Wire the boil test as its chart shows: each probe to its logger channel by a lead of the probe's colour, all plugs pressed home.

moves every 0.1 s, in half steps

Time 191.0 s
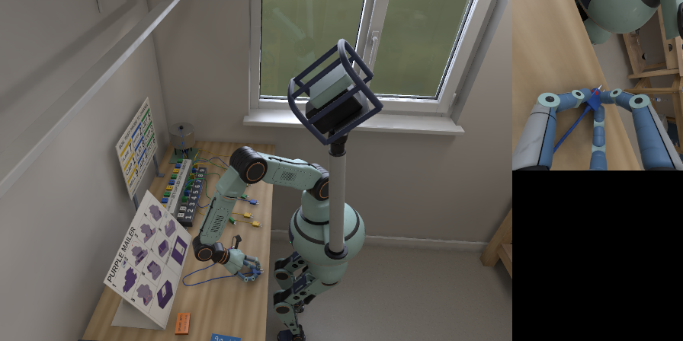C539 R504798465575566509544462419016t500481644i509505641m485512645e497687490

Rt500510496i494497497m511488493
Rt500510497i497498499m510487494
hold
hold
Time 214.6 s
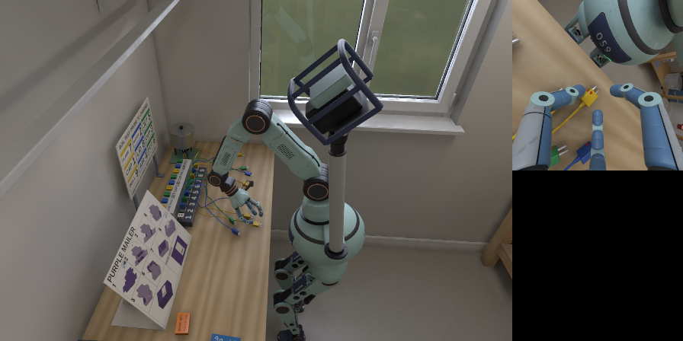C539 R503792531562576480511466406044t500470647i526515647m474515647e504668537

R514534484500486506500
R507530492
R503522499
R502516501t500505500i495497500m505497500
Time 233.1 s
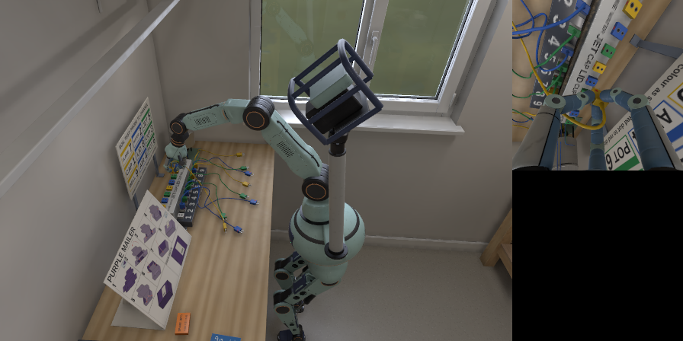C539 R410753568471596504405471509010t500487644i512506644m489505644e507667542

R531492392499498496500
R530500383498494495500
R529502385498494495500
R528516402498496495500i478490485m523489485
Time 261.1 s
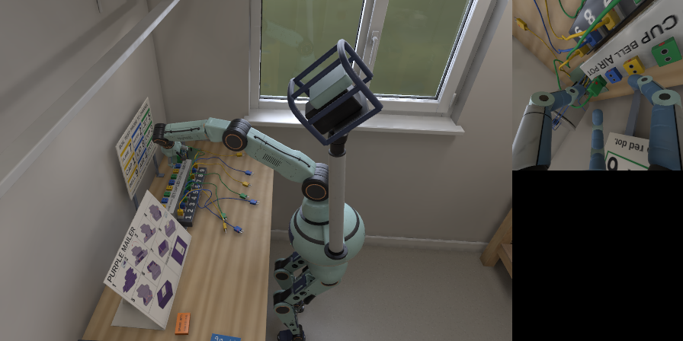C539 R407763607505584554404520478063t500470647i551528649m474515647e486694549

R569454454487480476500i477488499
R593472458478470465500i483492498
R609488461471462456500
R618498465466458452500i496498499
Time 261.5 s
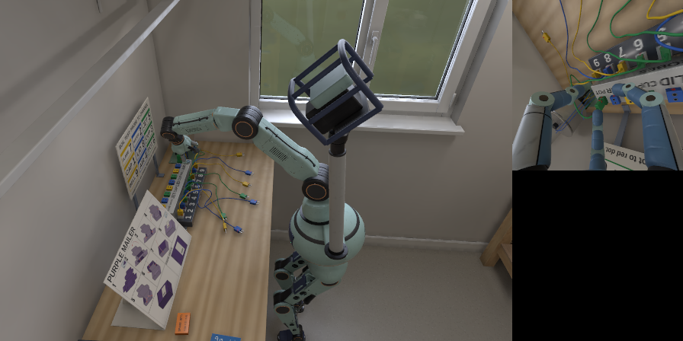C539 R426755596515588544419537455045t500470647i528516647m474515646e497678546

R620502465461458455500
R614514465457460458500
R609528466455460459500
R604542468452462460500
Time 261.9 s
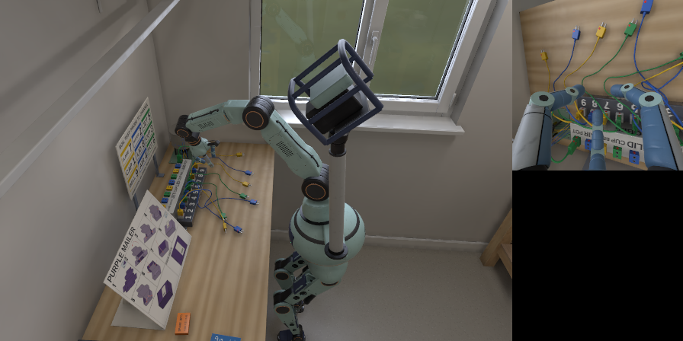C539 R451758588533591525451539422044t500470647i526515647m474515646e506668546

R604552468448464461500
R604558468442466465500
R606560469439468468500
R603560470438472472500
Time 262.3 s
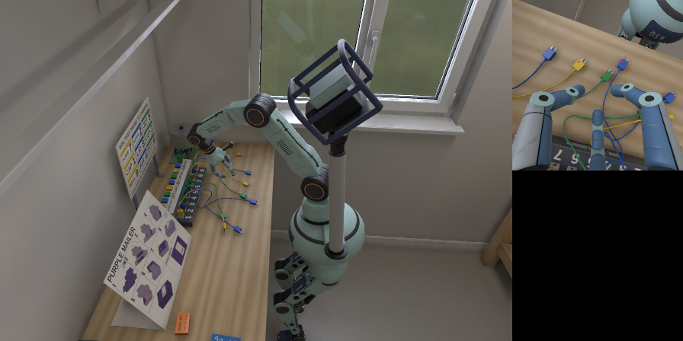C539 R474770581552585501482512402044t500470647i526515647m474515646e507669550

R601562471434478475500
R596562472439484481500
R589560474446488486500
R568546481465492490500
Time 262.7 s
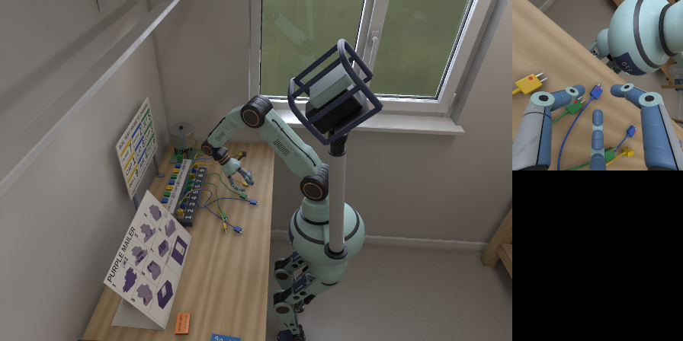C539 R495783574566571474495470405044t500470647i526515647m474515646e503675559

R543532487483496494500
R519514494494500498500
R505504498
hold
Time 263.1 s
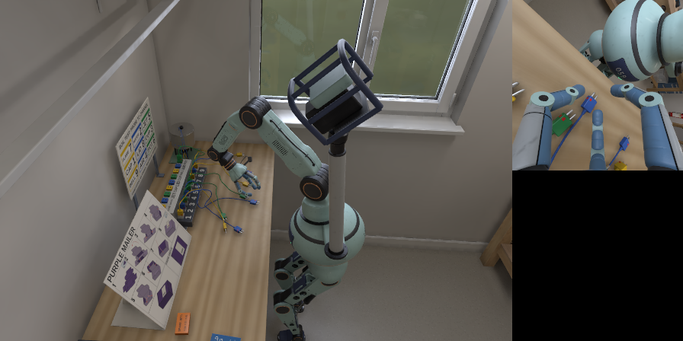C539 R501787572568567470495463407044t500470647i526515647m474515646e502677561

hold
hold
R499508491500494500500t500496500i503502500m497502500
R496516480498488499500
R495524471497484497500i503501500
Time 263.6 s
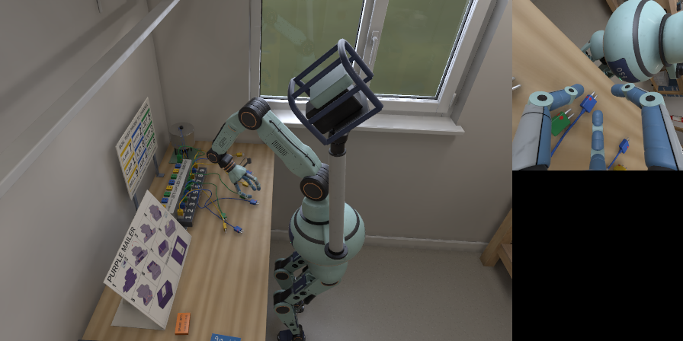C539 R501788571569567471498463407047t500468647i527516647m473516647e501678559

R495532466497480497500
R498536476498486499500
R502532488
R503522499
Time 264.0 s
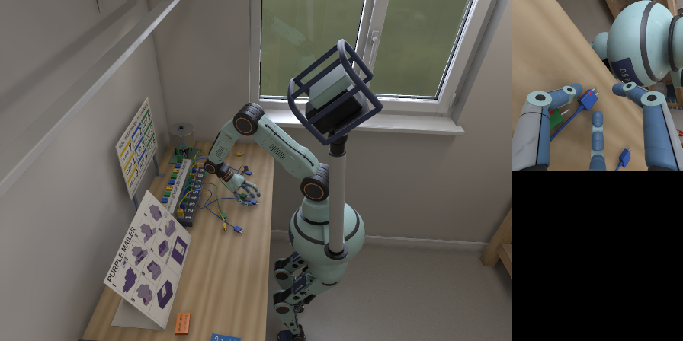C539 R501796565573565478507461408052t500466647i529517647m471517647e496682557

R502514501500500500500t500507500i495497500m505497500
R497512501t500510500m509495500
R494512500t500504500m504497500
Rt500503501i495497500m504497500
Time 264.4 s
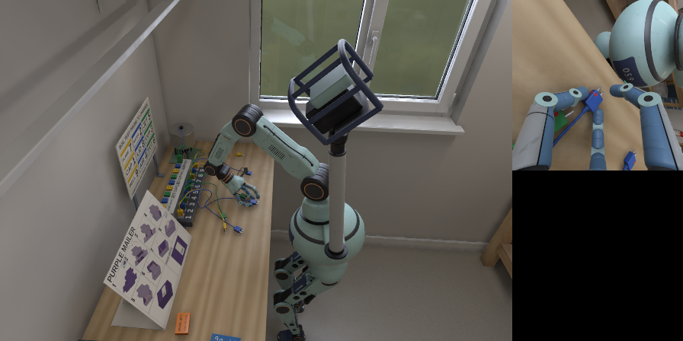C539 R500798566573565478507461408036t500477646i525514647m478514647e495684557

Rt500500501i497498499m502498499
Rt500505499i491495496m508494497
R501504498t500510496i485492493m515491493
R501504498t500510496i485492493m515491493
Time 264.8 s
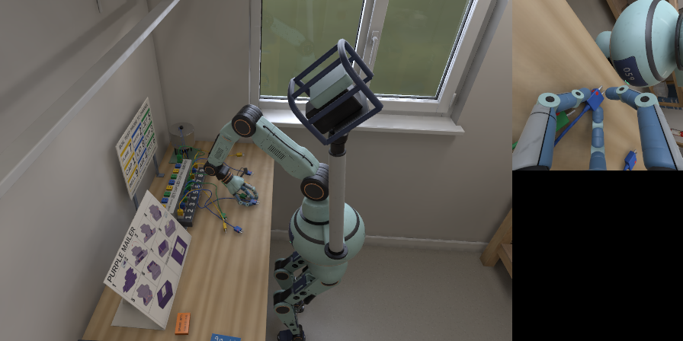C539 R500798566573565478507461408027t500480645i519511645m481511645e495685557

Ri491495496m511492495
R500500500t500507497i498499499m506490496
R500498500t500508496i499499500m507488495
Rt500508497m506488496
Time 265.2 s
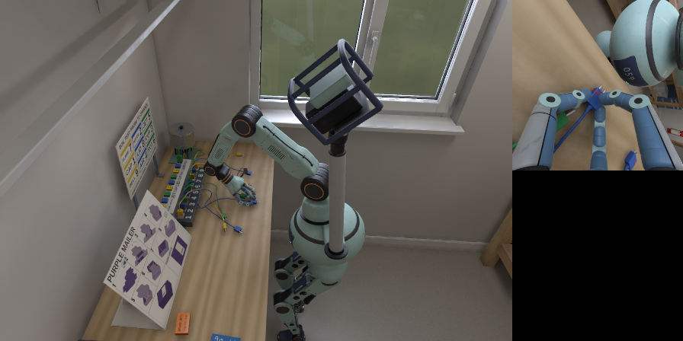C539 R500798566573565478507461408016t500481645i508505640m485513644e495685557

Rt500504499i504502503m501491498
Rt500502500i507504504m498493500
Rm499493499
hold
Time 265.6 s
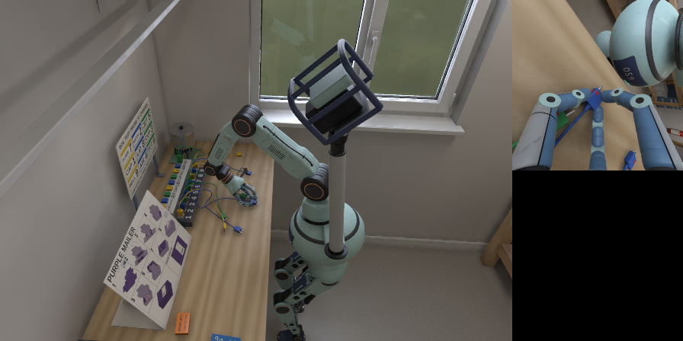C539 R500798566573565478507461408022t500480646i513508643m481511646e495684557

Rm503495498
hold
hold
R500496500
R497486501
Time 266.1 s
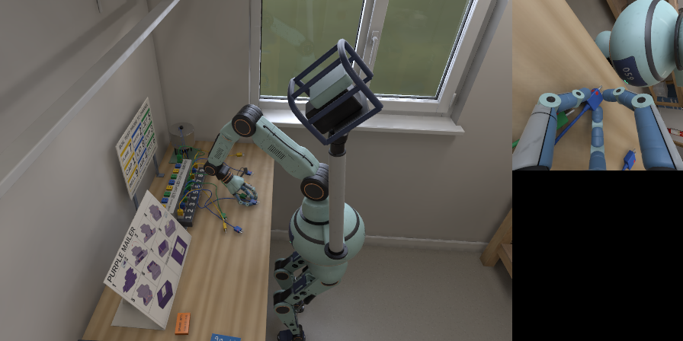C539 R500797566573565478507461408023t500480646i515508644m481511646e495684557

R494468504503504503500t500505499i498499500m506494498
R486450510506514506500
R464440526517534512500
R441436541526554517500
